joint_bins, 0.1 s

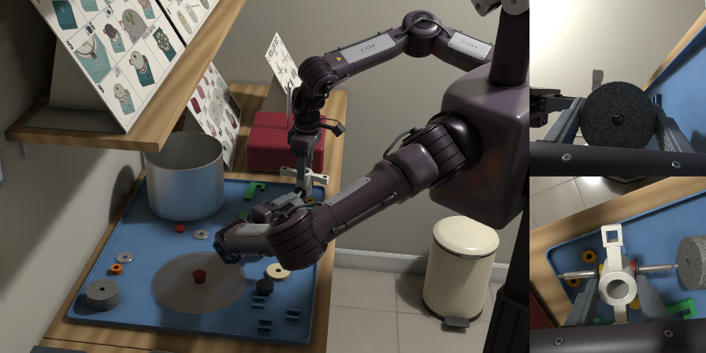R joints 106 -8 -111 69 -73 23 146, 497 93 134, 0 1 -100, -37 93 1, 41. L joints 42 65 -75 83 -19 72 126, 449 197 85, 1 -100 0, 0 0 -100, 72. Torso joints 765. Base. Camera -435 1202 1008, 59 -61 -52, -72 -70 1

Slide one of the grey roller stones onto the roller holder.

128 128 128 128 128 128 128 73 128 127 128 128 128 127 128 143 128 128 128 128
